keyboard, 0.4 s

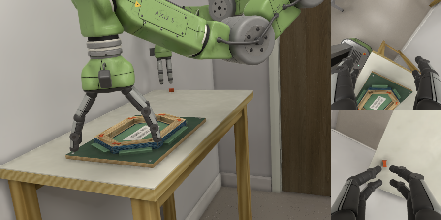R -24 273 1521, 0 100 0, 5 0 -100, 17, tips 18 -17 147, 18 16 147, -18 16 146, -18 -17 147. L -112 215 659, -1 100 1, -100 0 -7, 126, tips 19 74 146, 18 -74 146, -18 -74 146, -18 74 146. Base. Camera 326, -2 25 97, 100 9 0

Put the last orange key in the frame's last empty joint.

L> d21 s57
